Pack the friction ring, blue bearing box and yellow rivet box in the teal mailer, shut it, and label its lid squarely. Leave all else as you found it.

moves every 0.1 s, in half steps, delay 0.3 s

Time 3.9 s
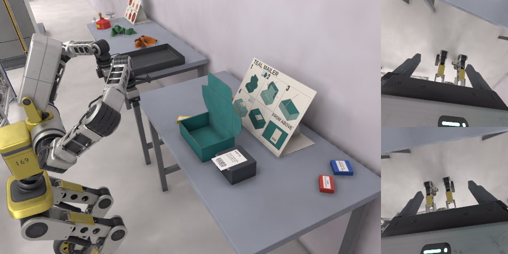C534 R430657507500600500549500413110e426615436 L392661572500600500549500413110e330619607

hold
R500498500 L500498500
R500490500e500490500 L500490500e500490500
R500480500e500478500 L500478500e500478500
R500470500e500468500 L500470500e500468500
R500462500e500462500 L500464500e500462500
R500454500e500458500 L500456500e500458500
R500448500e499456502 L500446500e501456498
R500454500e499458502 L500452500e501458498
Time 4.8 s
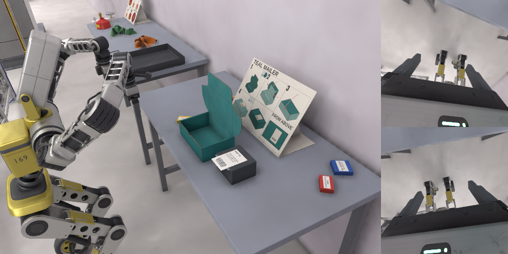C534 R430651507500600500549500413110e426608436 L392655572500600500549500413110e330613606

R500460500e500460500 L500460500e500460500
R500462500e500460500 L500462500e500460500
R500460500e500460500 L500460500e500460500
R500458500e500460500 L500460500e500460500
R500460500e500460500 L500460500e500460500
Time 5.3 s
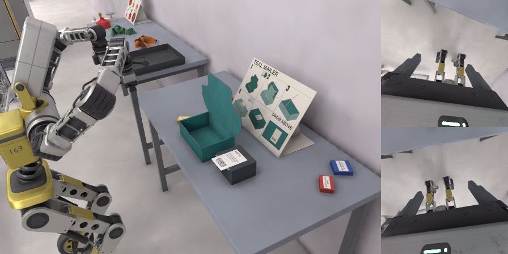C534 R430638507500600500549500413110e425597436 L392642572500600500549500413110e330601606

R500460500e500460500 L500460500e500460500
R500462500e500460500 L500462500e500460500
R500460500e500460500 L500460500e500460500
R500462500e500460500 L500462500e500460500
R500460500e500460500 L500460500e500460500
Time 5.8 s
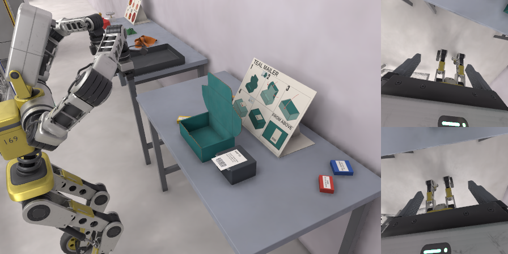C534 R430627507500600500549500413110e425586436 L392631572500600500549500413110e330590606

R500460500e500460500 L500460500e500460500
R500460500e500460500 L500460500e500460500
R500460500e500460500 L500462500e500460500
R500462500e502462499 L500462500e501462502
R500460500e500460500 L500460500e500460500
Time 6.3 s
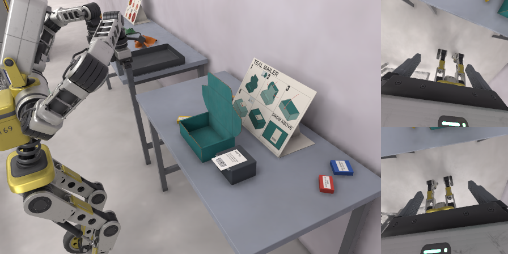C534 R430616507500600500549500413110e425574436 L392620572500600500549500413110e330578606

R500462500e500460500 L500462500e500460500
R500460500e500460500 L500460500e500460500
R500462500e500460500 L500460500e500460500
R500468500e501462498 L500468500e501462502
R500478500e501470498 L500478500e499470502
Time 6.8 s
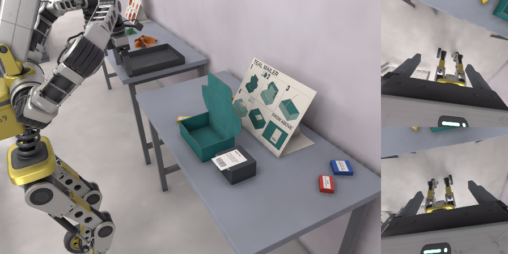C534 R430605507500600500549500413110e425563436 L392609572500600500549500413110e330567606

R500488500e502484499 L500488500e499484502
hold
hold
hold
hold
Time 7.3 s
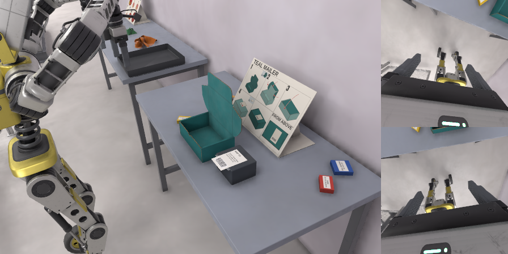C534 R430598507500600500549500413110e426557436 L392603572500600500549500413110e330561607

B500500497
B500500486
B500500470
R501500498 B500500455
L501500498 B500500444
L501500498 B500500436
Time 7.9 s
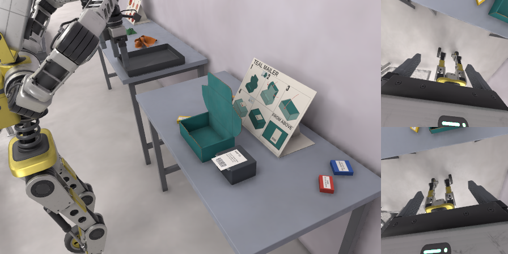C534 R430598503500600500545500411110e423557432 L396603569500600500545500410110e335561606

R499500498 B500500433
B500500436
B500500442
B500500452
B500500465
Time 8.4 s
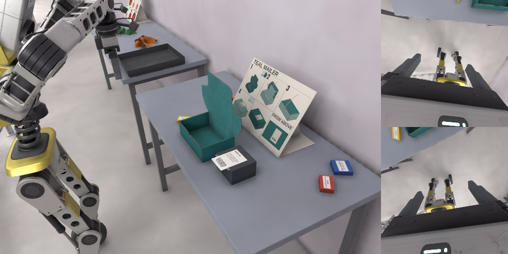C534 R430598478500600500522500402110e406557411 L412603551500600500522500402110e363561602

B500500482
R501498502 L499500502 B503500492
R501498504 L499500504 B511500488
B524499474
R506504498 B536499460
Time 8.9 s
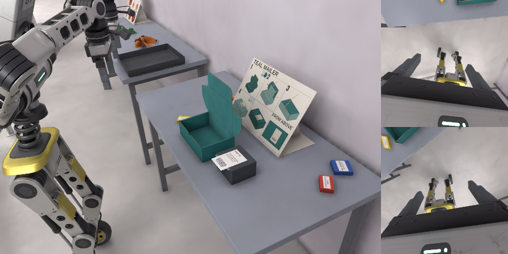C534 R428598467500600500511500401110e397557403 L418603541500600500511500401110e375561597

L507502496 B546498448
R501502498 B553497439
L501500498 B559496433
B562496429
B562496429
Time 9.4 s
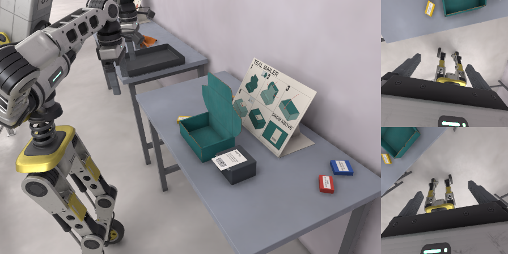C534 R443598452500600500494500400110e402557394 L446603527500600500494500400110e413561589

B559496432
B555497437
B548497445
B538498455
B527499468
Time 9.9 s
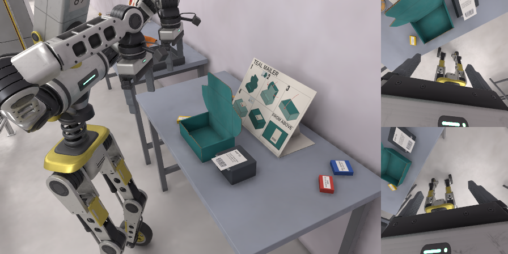C534 R463598423500600500468500405110e407557378 L485603494500600500468500405110e469561563

R497498503 B516500482
L497498505
R499498504
L497498503
hold
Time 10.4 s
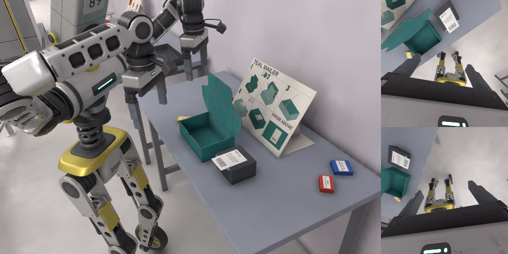C534 R468599410500600500459500409110e408557371 L498603478500600500459500409110e489561549

hold
hold
hold
L516512512
L536526525500500500495
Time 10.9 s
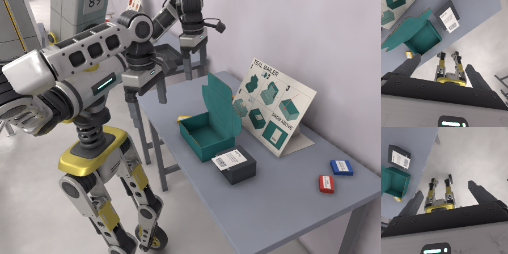C534 R468598410500600500459500409110e408557371 L497603479500600500459500409110e488561550

L557540542498498501500
L572552557498496501494
L577560568494490500500e497548557
L576562573489482499496e487550566
L567562577485472498500e480556570
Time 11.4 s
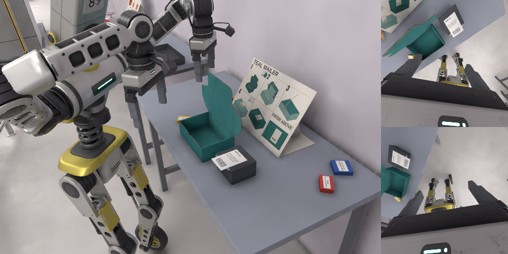C534 R468598410500600500459500409110e408557371 L509611488500600499460499408100e490569557

L559562579479464499496e470562574
L551560581475454501500e460564575
L545556583474448503496e454564568
L539552581472446505500e448558562
L532550578474446509496
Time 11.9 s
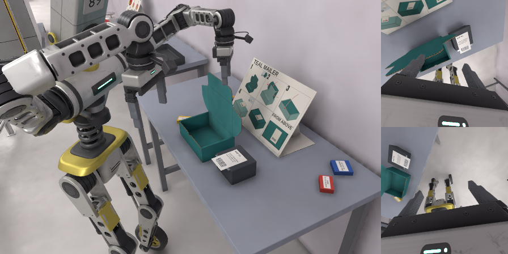C534 R468598410500600500459500409110e408557371 L527628509502598482489483402092e483585577

L523548579476444511500
L520548582479444514496
L517550586482444517500
L512550590485444521496
L508552597492446523500
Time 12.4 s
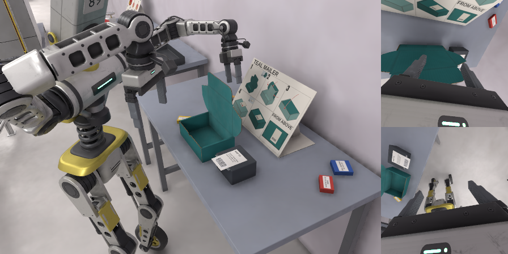C534 R468598410500600500459500409110e408557371 L535642532508592462541462417080e469599591

L502556605499446525494
L496560609509448525500
L491562612517452524495
L488564615525458524500
L484564616532462520494
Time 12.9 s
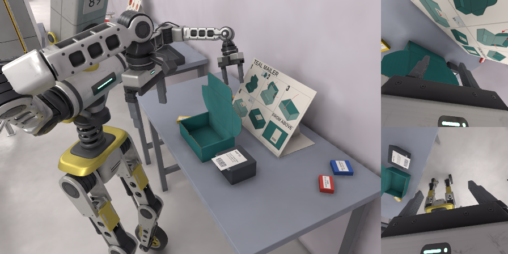C534 R468598410500600500459500409110e408557371 L537658560509592462584472453070e461605595

L481564613537470515500
L479566612536478511500
L476572604527486507500
L478578593517492502500
L482586565510498499500
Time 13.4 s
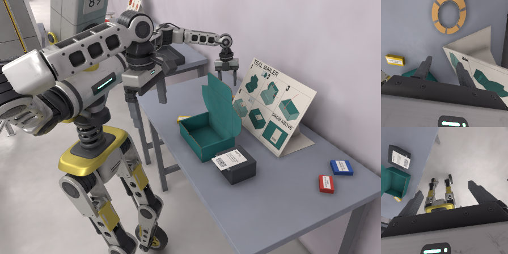C534 R468598410500600500459500409110e408557371 L532676592501600492598498480059e461605595

L489590536
L498576515
L501552504e528514482
L500524500
L500506500
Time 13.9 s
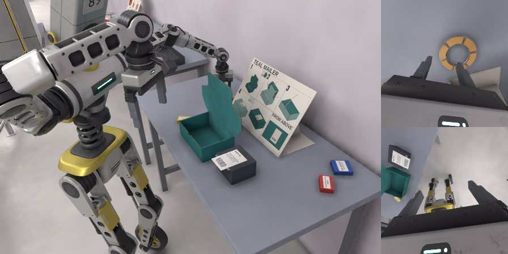C534 R468598410500600500459500409110e408557371 L528698607500600500599500483059e469605591

hold
hold
L498512501
L497522503
L495526504
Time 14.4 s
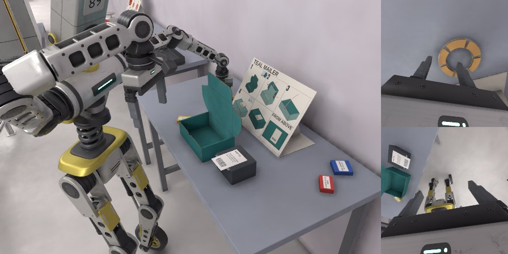C534 R468598410500600500459500409110e408557371 L528702607500600500599500483059e471607590

L495524504
L498514501
hold
hold
L500500500500500500460
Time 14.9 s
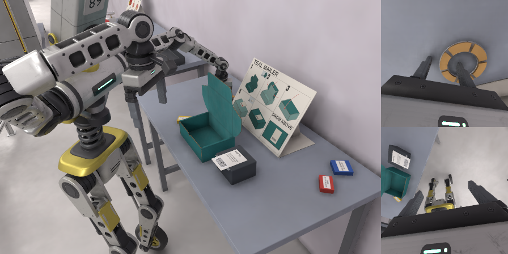C534 R468598410500600500459500409110e408557371 L527707608500600500599500483059e473609588

L498500501500500500460
L500500500500500500460
L500500500500500500476
L500498500
L500486500
L500470500
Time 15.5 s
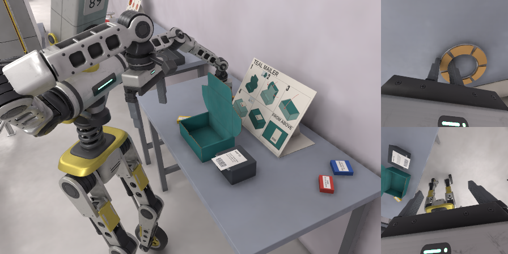C534 R468598410500600500459500409110e408557371 L527708608500600500599500483022e473609588

L502456499
L502446499
L500452500
L500468500
L500484500
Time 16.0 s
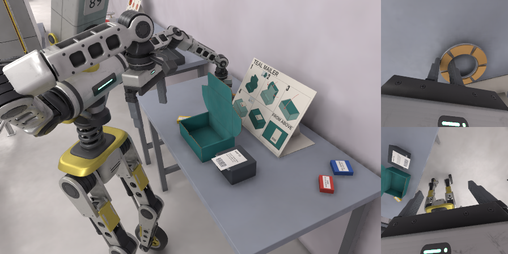C534 R468598410500600500459500409110e408557371 L527701608499600500599501483022e468606591

hold
hold
hold
L480490501
L453482502
L425470506
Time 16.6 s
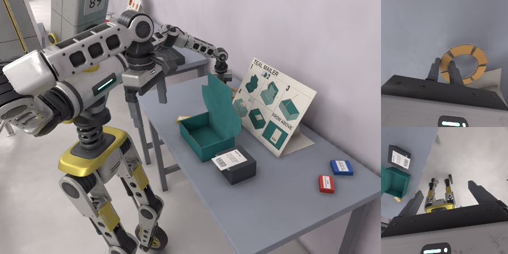C534 R468598410500600500459500409110e408557371 L527695608500600500599501483022e465606593

L404462505
L391458503
L385454496e369490513
L386452483e369490500
L388454468498500501500
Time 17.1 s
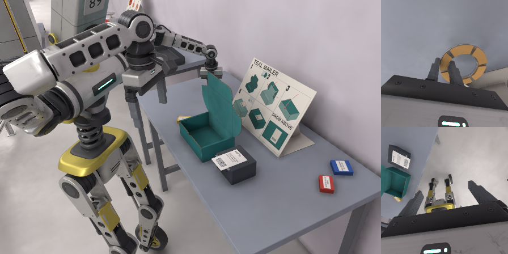C534 R468598410500600500459500409110e408557371 L509688609500600501599500483022e439605601

L398456447494504502500
L412458427486512504500e417478477
L437466405477524508500e448494483
L459474389472534510500e481500493
L483482378467542507500e511504503
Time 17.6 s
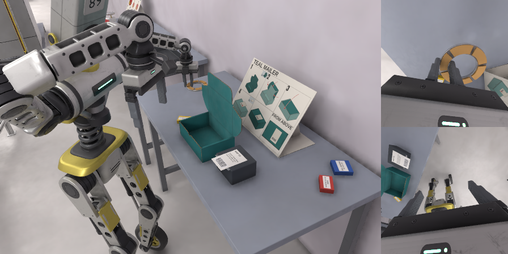C534 R468598410500600500459500409110e408557371 L479676601500600498598500481022e408599598

L503488373468548503500e536514511
L519496372477548498500e559518517
L533502377488546493500e578516520
L545506382499540488500e601510520
L551512389510536483500e625506511
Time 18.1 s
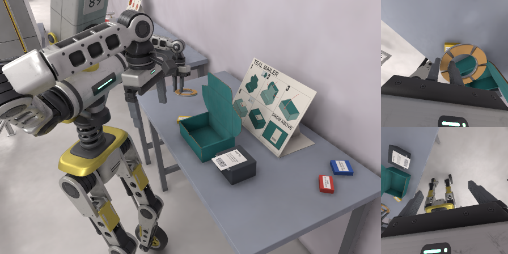C534 R468598410500600500459500409110e408557371 L472671569489596476584496446022e412602599

L556516394520530482500e653506498
L559520397524524481500
L561524405521516486500
L556532416516510489500
L540552440509506494500e609508443
